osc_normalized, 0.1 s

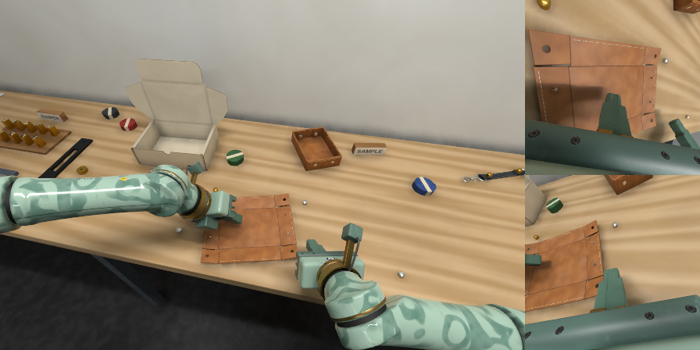R 402 -109 832, 77 11 -63, 6 -99 -10, 0. L 477 63 820, 23 -53 -81, -20 -84 50, 0. Base. Head 0 48. Camera 161 0 1330, 67 0 -74, 0 -100 0

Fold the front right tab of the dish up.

[0.001, 0.004, -0.011, 0.000, 0.000, 0.000, 1.00, 0.010, 0.004, -0.018, 0.000, 0.000, 0.000, 1.00, 0.000, 0.000, 0.000, 0.000, 0.000]
